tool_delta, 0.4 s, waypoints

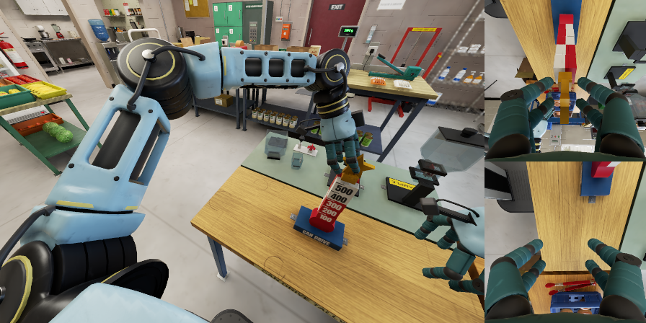R 379 347 114, 0 100 0, 51 0 86, 63, tips 18 -39 130, 19 40 131, -19 40 131, -19 -39 131. L 260 267 301, 44 85 -27, 51 1 86, 33, tips 18 25 131, 19 -25 131, -19 -25 131, -19 25 131. Base. Camera 1345, 0 66 75, 100 0 0

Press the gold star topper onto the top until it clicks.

R501500500500500500501t500500500i500501500m500500500r500500500 L553501448500499500501t500501500i500498500m500499500r500502500 B500500500
